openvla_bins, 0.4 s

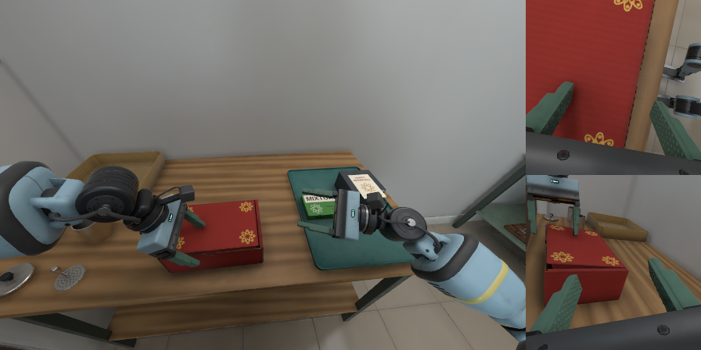R 106 82 444, -96 -14 26, 23 -90 37, 75. L -160 161 422, 41 63 66, 11 68 -72, 86. Base. Camera 499, 0 -76 -65

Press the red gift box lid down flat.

153 126 130 94 120 175 167 128 127 127 119 128 127 199 128 128 128
